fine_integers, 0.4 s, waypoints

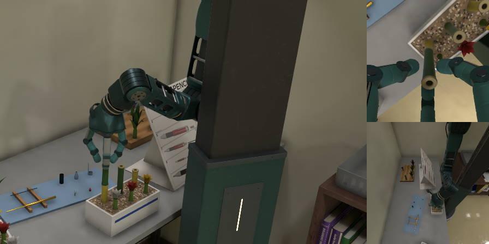R 36 301 194, 0 0 -100, -72 -69 0, 27, tips 0 -22 152, 19 11 152, -18 11 152. Base. Camera -1278 756 988, 80 -41 -43, -41 -91 10
3577,30139,19430,28861,-12343,-1,2654,0,-2185,15185,1866,1077,15218,-1845,1065,15191,0,0,0

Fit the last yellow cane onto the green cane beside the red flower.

4401,29909,22036,28761,-12603,-8,3226,0,-2462,15184,2121,1236,15224,-2096,1222,15199,7,-1,-1
